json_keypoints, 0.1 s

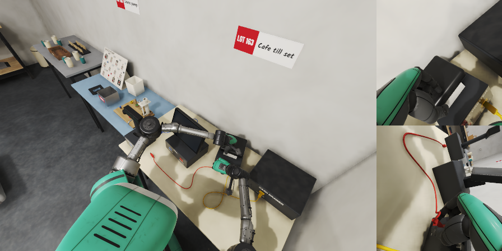R 586 151 48, 37 29 -88, -53 85 6, 2, tips 15 35 124, 16 60 125, 7 45 63, -10 43 56, -22 42 51. L 664 178 149, 3 -2 -100, -98 -21 -3, 15, tips 15 -26 125, 15 -70 126, 7 -43 74, -10 -40 66, -21 -39 60. Base. Camera 159 -162 963, 36 57 -74, 85 -52 2
{"right": {"points": [542.2, 116.1, 154.2, 592.2, 141.5, 47.5, 580.3, 160.6, 48.9], "thumb": [15.4, 35.0, 124.0], "index": [16.2, 60.3, 125.4], "middle": [6.9, 44.7, 62.7], "ring": [-9.9, 43.0, 55.8], "little": [-21.8, 42.2, 50.5]}, "left": {"points": [660.3, 180.4, 269.2, 646.6, 174.8, 148.9, 681.1, 182.1, 149.8], "thumb": [15.2, -26.2, 124.5], "index": [14.6, -69.8, 125.7], "middle": [6.6, -43.2, 73.9], "ring": [-9.8, -40.2, 66.0], "little": [-21.0, -38.8, 59.7]}, "base": [0.0, 0.0, 0.000]}

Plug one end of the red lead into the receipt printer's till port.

{"right": {"points": [553.7, 120.7, 151.9, 602.9, 147.2, 45.3, 592.3, 164.1, 46.5], "thumb": [19.3, 67.8, 108.1], "index": [22.2, 28.2, 108.4], "middle": [6.9, 44.7, 62.8], "ring": [-10.0, 43.2, 55.7], "little": [-22.2, 42.1, 50.2]}, "left": {"points": [663.8, 177.9, 247.9, 643.8, 172.3, 128.3, 680.5, 179.9, 127.7], "thumb": [15.1, -26.3, 124.5], "index": [15.2, -74.9, 127.0], "middle": [6.5, -42.8, 73.5], "ring": [-9.8, -40.3, 65.8], "little": [-21.6, -38.6, 59.7]}}
